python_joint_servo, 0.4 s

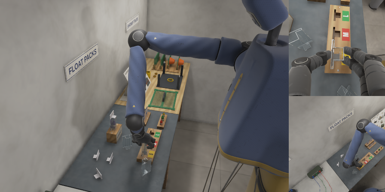R joints 96 -2 -137 107 -74 3 13, 564 -107 107, -3 -54 -84, -100 -1 5, 26, tips 0 -24 177, 15 24 178, -15 24 178. Torso joints 939. Base. Camera 288 994 1103, 22 -84 -50, -96 -27 3
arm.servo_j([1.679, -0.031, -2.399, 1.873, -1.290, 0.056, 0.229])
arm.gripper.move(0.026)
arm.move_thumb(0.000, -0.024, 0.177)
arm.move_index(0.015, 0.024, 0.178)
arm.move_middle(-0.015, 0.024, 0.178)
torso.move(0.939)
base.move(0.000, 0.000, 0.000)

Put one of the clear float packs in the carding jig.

arm.servo_j([1.675, -0.032, -2.401, 1.869, -1.289, 0.054, 0.227])
arm.gripper.move(0.010)
arm.move_thumb(0.000, -0.020, 0.176)
arm.move_index(0.015, 0.020, 0.177)
arm.move_middle(-0.015, 0.021, 0.177)
